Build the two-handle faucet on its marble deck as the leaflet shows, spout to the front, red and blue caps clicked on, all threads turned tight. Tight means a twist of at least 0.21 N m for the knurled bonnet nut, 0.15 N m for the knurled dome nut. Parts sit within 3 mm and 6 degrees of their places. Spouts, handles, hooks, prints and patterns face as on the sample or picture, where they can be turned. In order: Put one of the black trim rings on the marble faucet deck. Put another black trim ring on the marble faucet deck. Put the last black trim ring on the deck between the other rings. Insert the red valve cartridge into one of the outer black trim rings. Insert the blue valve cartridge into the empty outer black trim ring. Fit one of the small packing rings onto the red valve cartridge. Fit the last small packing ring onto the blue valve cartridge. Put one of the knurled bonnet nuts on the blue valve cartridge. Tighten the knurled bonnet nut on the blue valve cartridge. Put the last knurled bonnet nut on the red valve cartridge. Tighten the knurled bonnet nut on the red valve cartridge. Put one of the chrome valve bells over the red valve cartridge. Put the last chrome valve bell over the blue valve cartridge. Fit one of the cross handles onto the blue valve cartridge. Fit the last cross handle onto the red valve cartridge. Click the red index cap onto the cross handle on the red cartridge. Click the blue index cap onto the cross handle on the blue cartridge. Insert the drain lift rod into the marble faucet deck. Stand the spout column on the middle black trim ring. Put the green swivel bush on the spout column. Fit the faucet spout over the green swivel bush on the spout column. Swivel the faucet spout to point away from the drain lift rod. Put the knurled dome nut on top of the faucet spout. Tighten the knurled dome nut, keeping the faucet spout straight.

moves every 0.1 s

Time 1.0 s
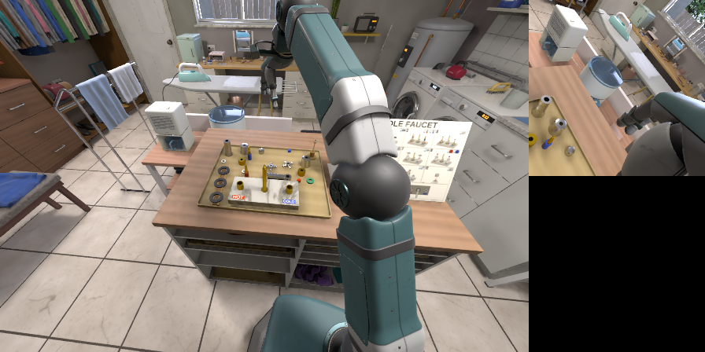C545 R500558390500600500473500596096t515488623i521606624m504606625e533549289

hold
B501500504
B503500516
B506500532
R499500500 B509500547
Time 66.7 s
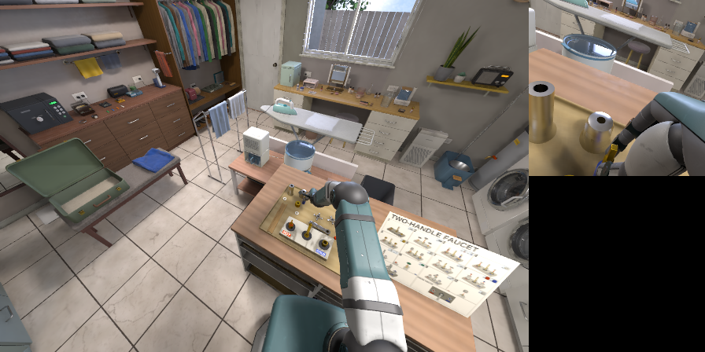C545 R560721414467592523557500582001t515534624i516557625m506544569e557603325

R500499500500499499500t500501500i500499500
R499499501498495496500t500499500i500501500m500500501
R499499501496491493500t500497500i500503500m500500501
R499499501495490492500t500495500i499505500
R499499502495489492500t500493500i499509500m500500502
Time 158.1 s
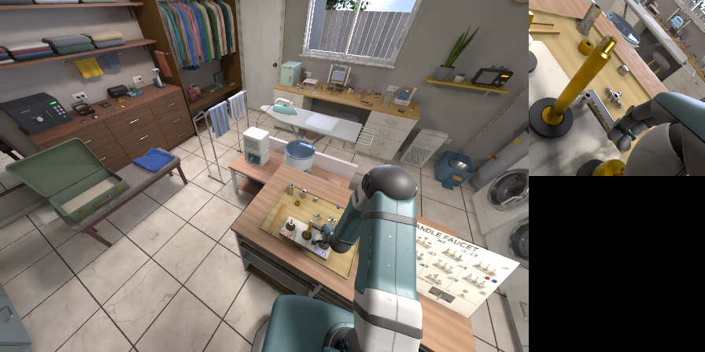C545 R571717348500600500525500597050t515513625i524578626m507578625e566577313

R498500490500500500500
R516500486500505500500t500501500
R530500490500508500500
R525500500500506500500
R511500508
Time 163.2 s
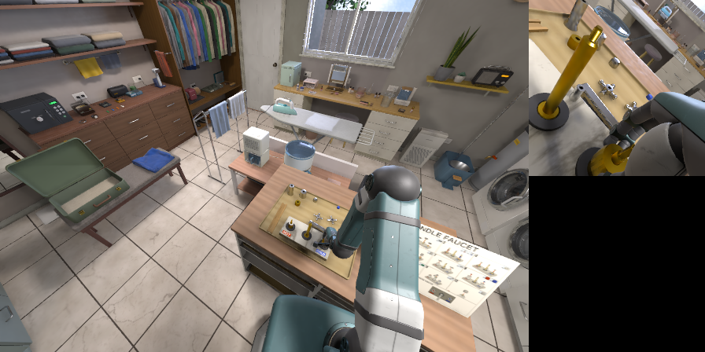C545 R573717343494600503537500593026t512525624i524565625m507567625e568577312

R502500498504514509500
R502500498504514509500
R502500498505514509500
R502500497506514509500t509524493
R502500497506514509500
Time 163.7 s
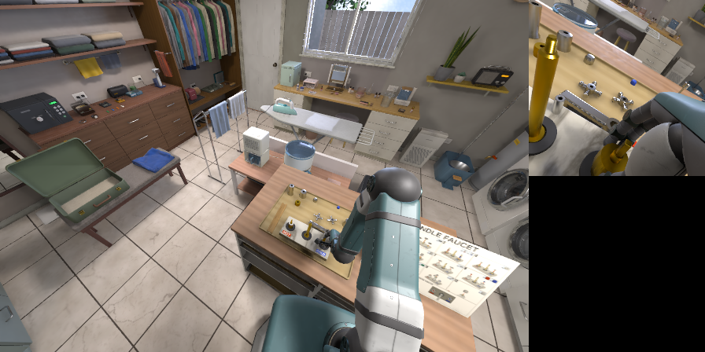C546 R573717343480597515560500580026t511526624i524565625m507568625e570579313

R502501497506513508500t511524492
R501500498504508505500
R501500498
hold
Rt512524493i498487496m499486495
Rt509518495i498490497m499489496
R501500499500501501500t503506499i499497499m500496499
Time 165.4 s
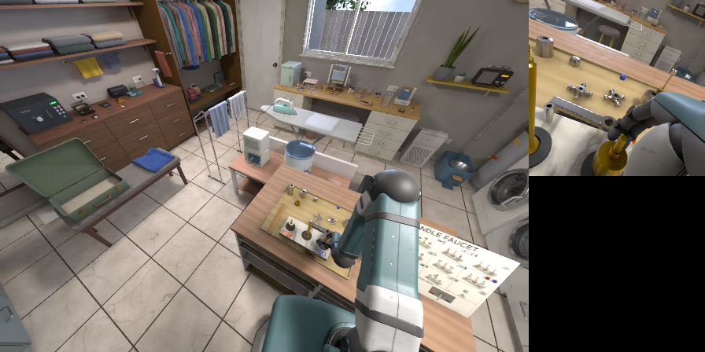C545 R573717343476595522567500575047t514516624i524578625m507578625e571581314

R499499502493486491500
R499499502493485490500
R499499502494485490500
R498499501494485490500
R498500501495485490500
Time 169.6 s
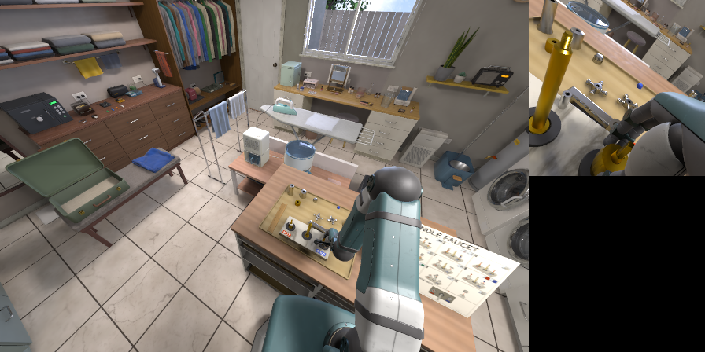C545 R573717343485598509551500586028t512525624i524566625m508570625e570578313

R503500498501503502500t500496500i500505500m500505500
R502500499t501489500i500511500m500511500
Rt502489500i500511500m499508500
Rt502494500i500506500m499503500
R500500500499499499500t502499500
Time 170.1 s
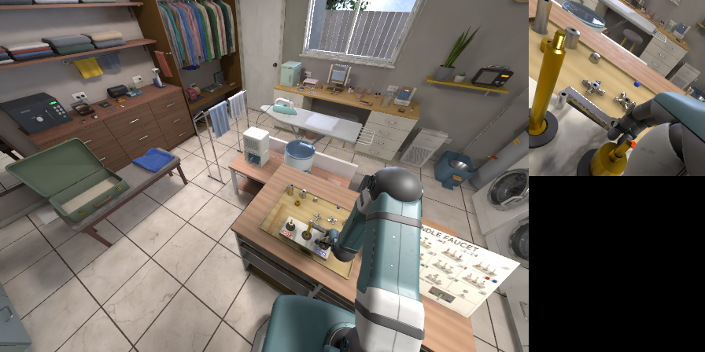C545 R573717343484598510553500585049t514515624i524578625m507579625e570578313

R500500501498493496500t501502500
R499499501496487492500
R498499501495485490500
R498500501496484490500
R498500501497484490500
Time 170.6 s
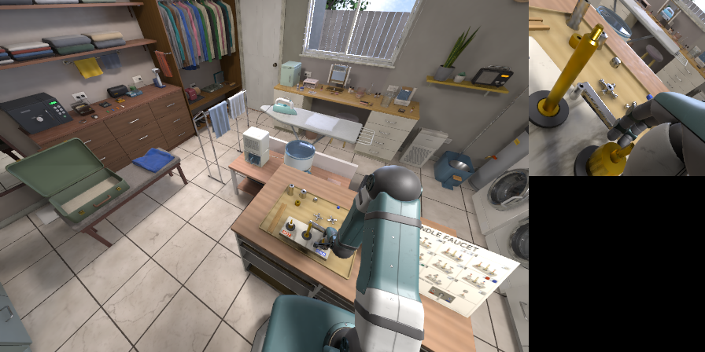C545 R573717343499600501530500595046t515516624i524577625m507578625e569576312

R498500501497484490500
R498500501498484489500
R498500500498485490500
R498500499499491494500
hold
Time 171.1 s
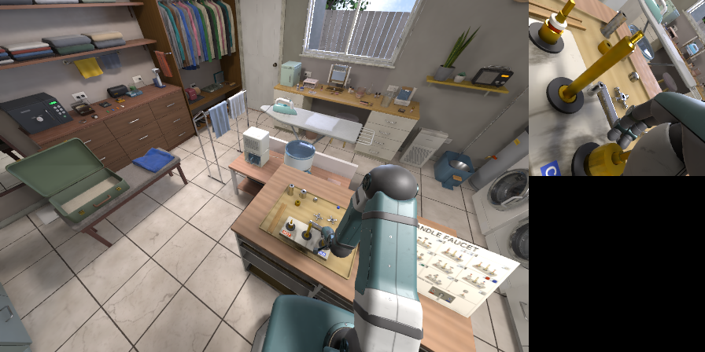C545 R573717343515599499507500600046t515516624i524577625m507578625e567576313

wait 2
R500500501t500505500i500495500m500496500
hold
Ri500495500m500496500
Rt500504500i500495500m500496500
Rt500504500i500496500m500496500
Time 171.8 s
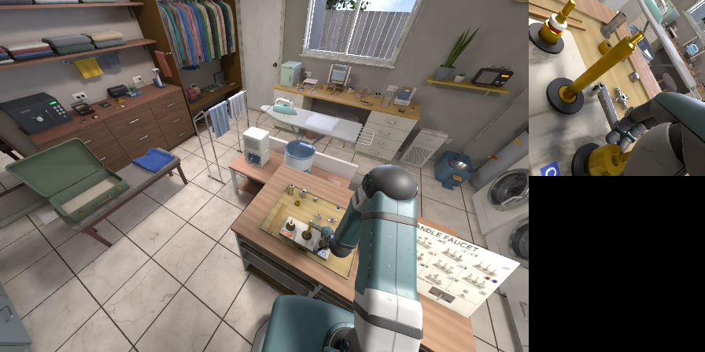C545 R573717343515599499507500600036t515521624i524572625m507573625e566576313

Ri500495500m500496500
Rt500504500i500495500m500496500
R500500500500501501500t500499500m500496500
R500500500500506504500i499500500m500496500
R501500500501511508500t501507498i499497499m500498499
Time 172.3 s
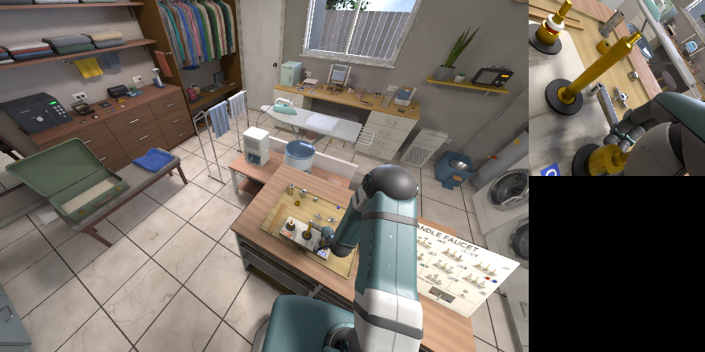C545 R573717343512599499511500599030t515522625i524567626m507568625e567576313

R502500500502514510500t502522494i498490497m499492497
R502500499502515510500t503528491i498487496m499489495
R503499499503515510500t504528491i498487496m499488495
R503499499503515509500t506530490i498485496m500486495
R504499499504515509500t507533488i498484495m500484494
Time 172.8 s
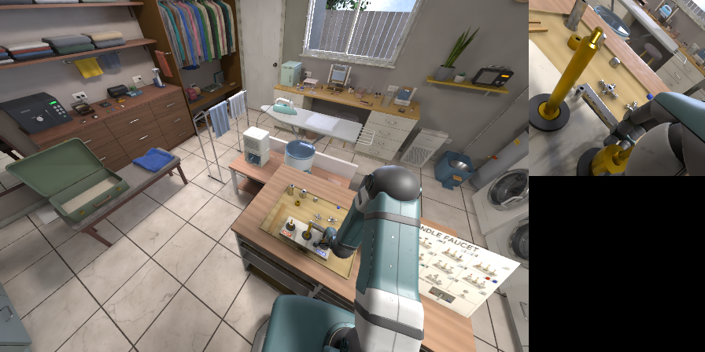C546 R573717343494600502537500593026t511526624i524565625m506568624e569577312

R504500498504514509500t509535486i498484494m499483493
R503500499503509505500i497484494
hold
hold
R501500500500500500500t512534487
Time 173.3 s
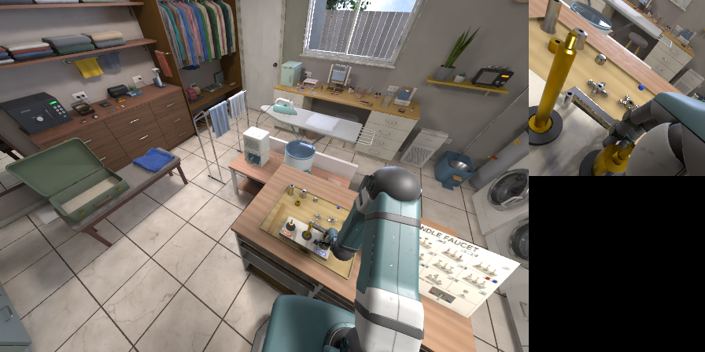C545 R573717344486599508549500587025t510526623i524564625m506568625e570578313

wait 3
R500500500500500500500
Rt512534486
hold
hold
Rt511532488i497486495
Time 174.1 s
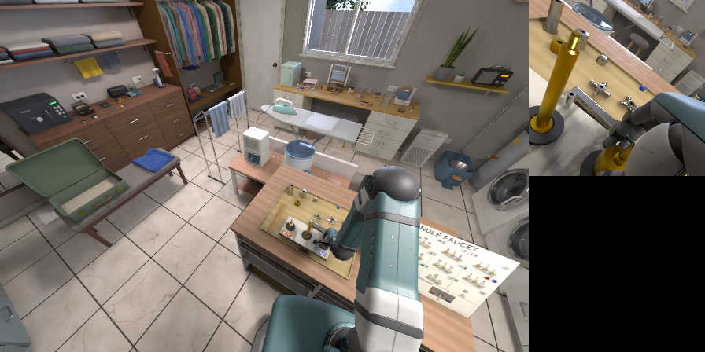C545 R572717344486599508548500588024t513527624i524563625m506568624e569578313

R503500499500502501500t505516496i499493498m500492498
R504499498500503501500t499500500i501500500m500500501
R504499498501504502500t499498500i500502500m500502500
R503500498501504502500t499496500i499504500m500504500
R502500498501503502500t501490500i500512500m500511500
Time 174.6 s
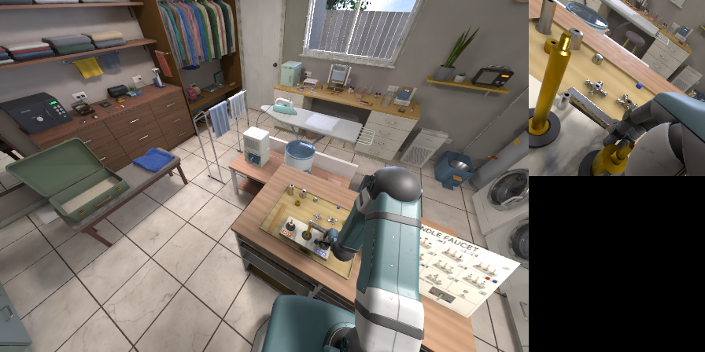C545 R573717343485598509551500586030t512523624i524566625m506571625e570578313

R501500499t502490500i499514500m500511500
Rt502494500i500510500m500505500
Rt502499500i500503500m500499500
R501500500499499499500i500499500
R500500500498494496500
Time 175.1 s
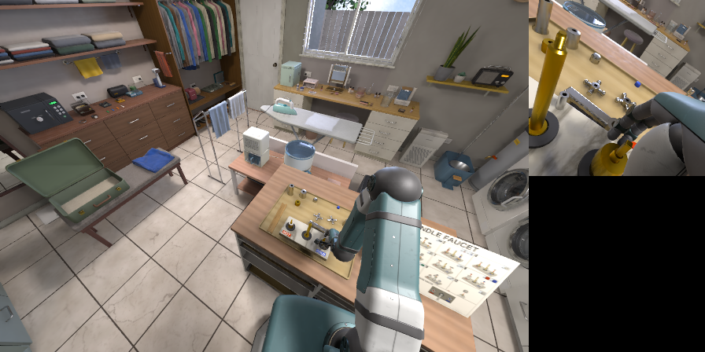C545 R573717343484598509552500585048t515515624i524578625m506578625e570578313

R499500501496489493500
R498500501496486491500
R498499501496485491500
R499499501497486491500
R499500501497486491500
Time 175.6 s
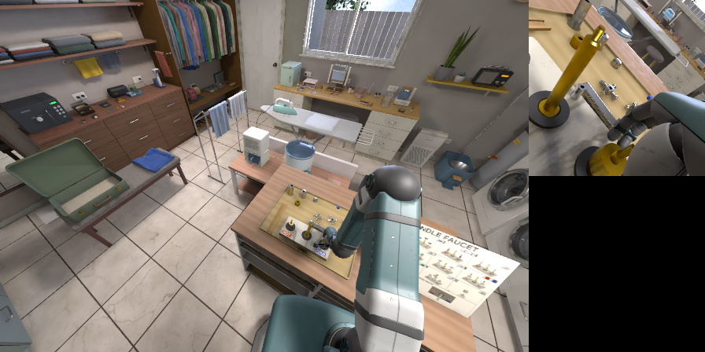C545 R573717343499600501530500595047t515516624i524578625m506577625e568576312

R498500500497486491500
R498500500498486490500
R498500500499485490500
R498500500499487491500
R498500500500492494500
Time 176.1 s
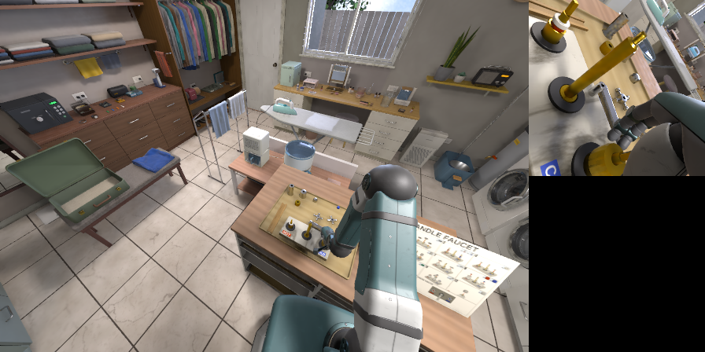C545 R573717343517598499503500600047t515516624i524578625m506577625e566576313

hold
hold
hold
Rt500505500i500495500m500495500
hold
Ri500495500m500495500
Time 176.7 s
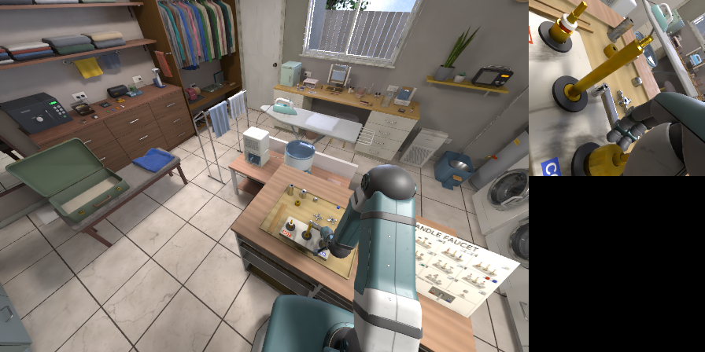C545 R573717343519598500501500600040t515519624i524574625m506574625e566577313

Rt500504500i500495500m500495500
Ri500495500m500495500
Rt500503500i500495500m500495500
Rt500504500i500495500m500495500
R500500499t500504500i500495500m501500500
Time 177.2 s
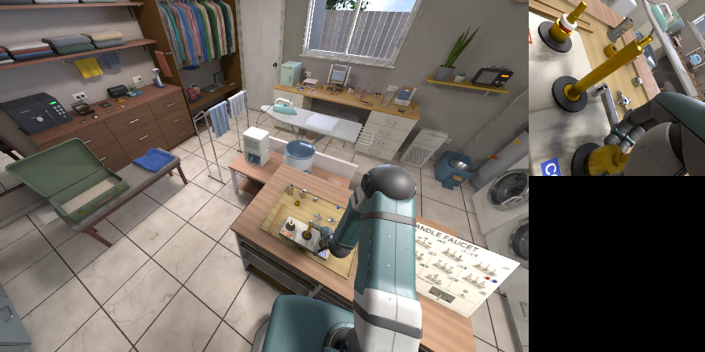C545 R573717343519598500501500600029t515523624i524567626m506568626e566577313

Rt500500501i500499500m500499500
Rt501513497i499493498m500492497
Rt502526491i498487495m499485494
Rt504535486i497482493m499481492
Rt503532487i497483494m499483492
Rt502524492i498487496m500487495
Rt502523492
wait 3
R500500500500503502500
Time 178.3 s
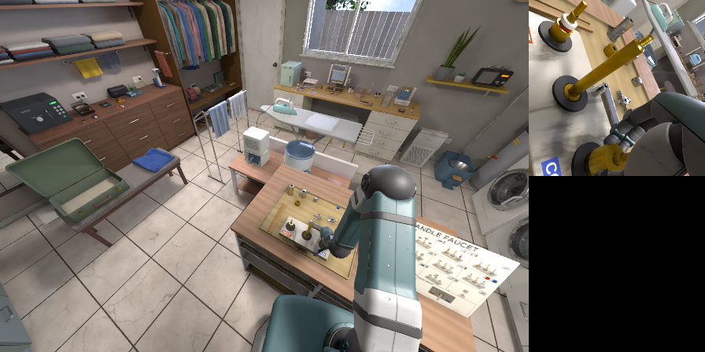C545 R573717343519598500501500600026t515526624i524566625m506567625e566577313

R501499500500509507500
R502499500501513510500
R502499500501515510500t504526491m499486494
R503499499502515510500t506529490i498486496m499484494
R503499499502515509500t508533488i497484495m499482493
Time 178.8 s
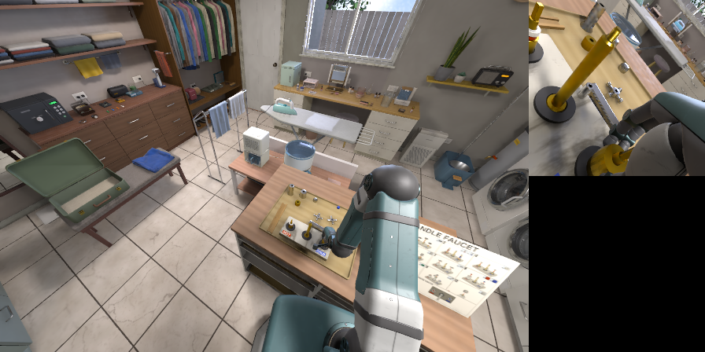C545 R573717343501600500526500597025t510526623i525564625m507567625e568576312

R503499499503515509500t510534486i497484494m499481492
R504500498503515509500
R504500498504515509500t514534486
R504500497505515509500
R504500498504512508500
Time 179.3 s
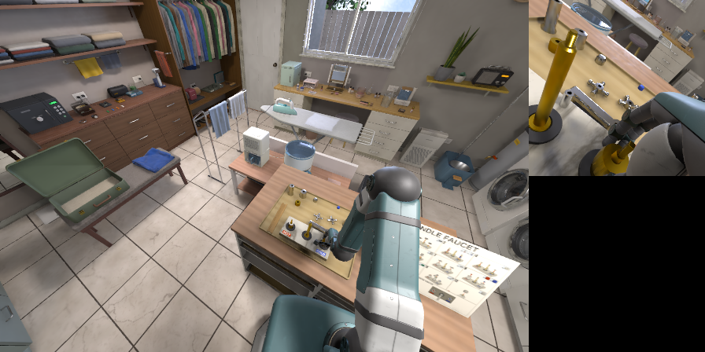C545 R573717343486599509550499587024t507527623i525564625m507568625e569578313

R503500498t516534487i496484494
Rt518534487
hold
Rt519534486
R502500498500502501500t510518495i498492497m499489496
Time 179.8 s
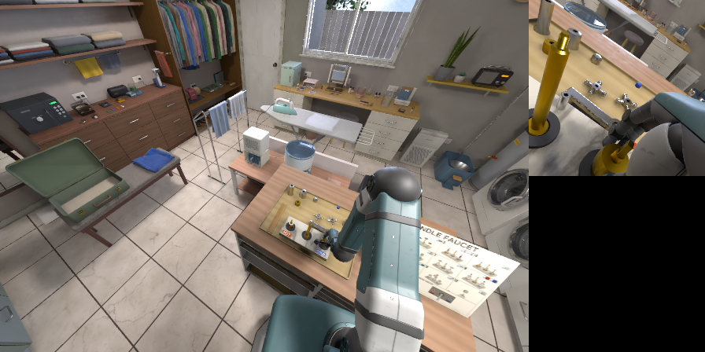C545 R573717343484598510552500585024t508527623i525564625m507568625e570578313

Rt499500500i500499500m500499500
R502500498501503502500t499498500i500502500m500502500
R503500498501504502500t500496500i500504500m500503500
R502500498501504502500t503490500i500511500m500510500
Rt506489501i500513500m499511500
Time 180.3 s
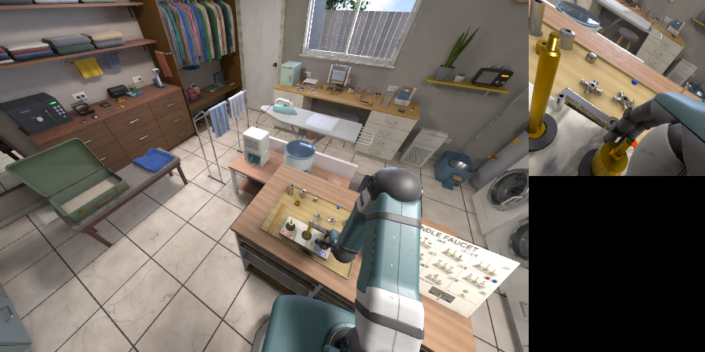C545 R573717343482598512556500583039t508520623i526572626m507575625e570578313

R501500500t506493501i498510500m499506500
Rt505498501i498503500m499500500
hold
R500496500t502495500i500504500m500504500
R500489500i500505500
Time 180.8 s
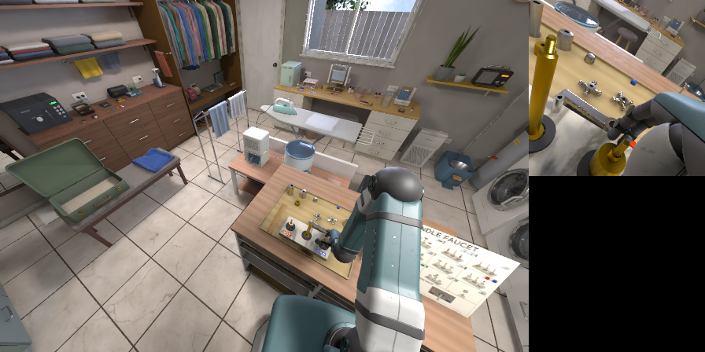C545 R573716343482598513557500582052t514513624i524580626m506580625e570578312

R500478501
R499465502
R495464512500498500500
R490474529500495500500
R485486543499493500500
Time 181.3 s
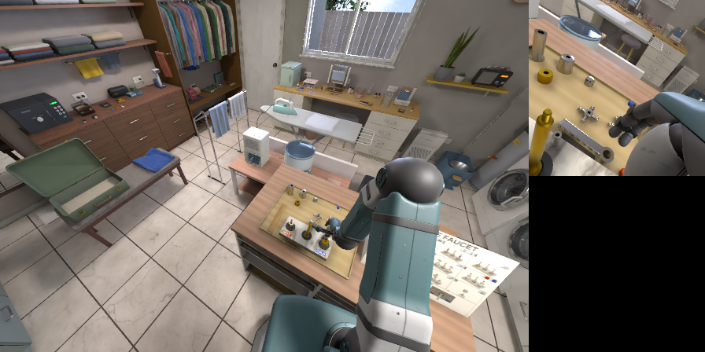C545 R571701352481598512552500585058t515510624i524583626m506583625e565564305

R483495549500493500500
R483501549500493500500
R482505548500494500500
R482507548501494500500
R483509548501495500500
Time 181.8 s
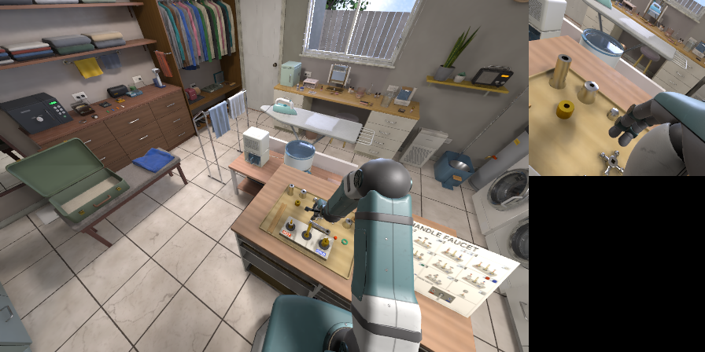C545 R561703378480598509542500591058t515510624i524583626m506583625e558570310

R483511547500495500500
R483513546500495500500
R484516545501496500500
R484519545501496500500
R486522542501497500500
